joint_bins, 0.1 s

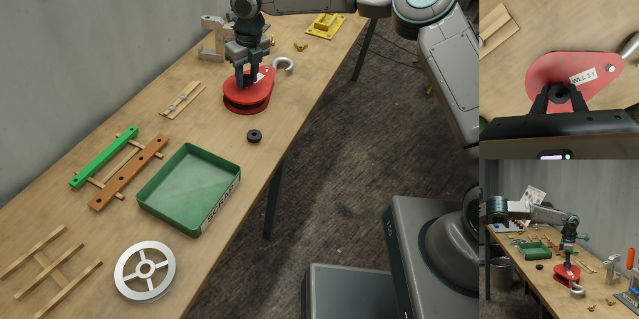R joints 70 61 57 68 -50 75 -147, 527 -442 72, 0 -1 -100, -76 -65 1, 36. Torso joints 464. Camera 465 313 639, 7 -63 -77, -99 -12 1

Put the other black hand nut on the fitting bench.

130 128 130 131 127 127 117 61 128
